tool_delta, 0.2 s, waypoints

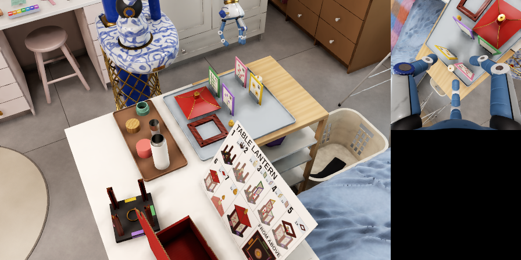R 126 949 1299, 12 84 -53, -50 51 70, 68, tips 0 -48 147, 34 19 147, -34 19 147. Base. Camera 1195, -3 75 66, 100 4 0

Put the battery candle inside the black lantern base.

R462493532482501524487t500512500i495497500m505497500 B500500500
